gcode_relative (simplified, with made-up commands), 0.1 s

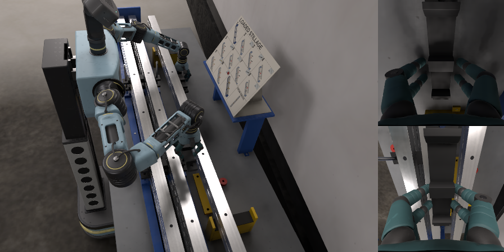R 337 -358 304, 0 0 -100, 100 2 0, 33, tips 19 -23 130, 19 26 131, -19 26 131, -19 -24 130. L 517 432 14, 0 0 -100, -100 -1 0, 55, tips 19 36 131, 19 -36 131, -19 -36 131, -19 36 131. Base. Camera 86 -1060 1265, 22 64 -74, 97 -25 8

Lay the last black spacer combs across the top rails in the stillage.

T1 G91 G1 X0.0 Y0.0 Z0.0 A0.0 B0.0 C0.0 S18.3
T2 G91 G1 X0.0 Y0.0 Z0.0 A0.0 B0.0 C0.0 S55.8
